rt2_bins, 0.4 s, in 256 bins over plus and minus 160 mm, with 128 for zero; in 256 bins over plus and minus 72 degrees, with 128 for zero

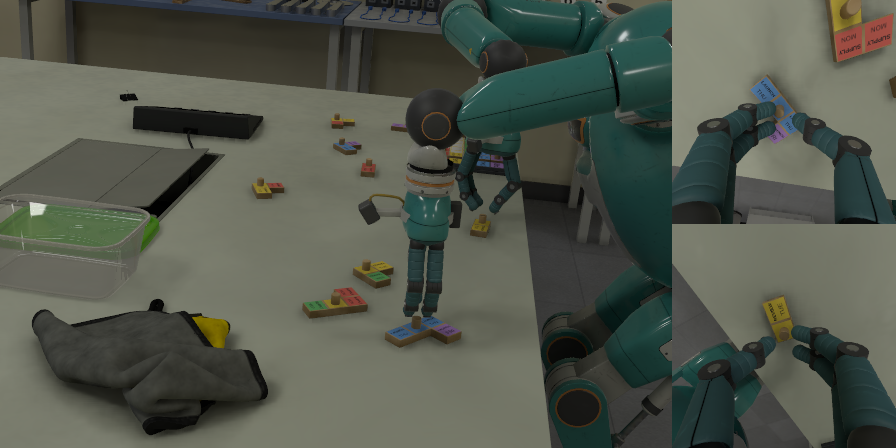R 314 181 48, 0 0 -100, 92 -38 0, 16, tips 0 -17 146, 12 16 147, -12 16 147. L 393 593 47, 0 0 -100, 19 -98 0, 16, tips 0 17 145, 12 -16 147, -12 -16 146. Base. Camera 355 1633 539, 13 -92 -36, -98 -17 7

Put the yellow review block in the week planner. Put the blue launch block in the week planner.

0 127 129 122 128 128 128 242 128 133 128 128 123 128 128 123 128 126 129 123 128 128 128 237 128 125 128 128 132 128 128 132 128 128 128 128
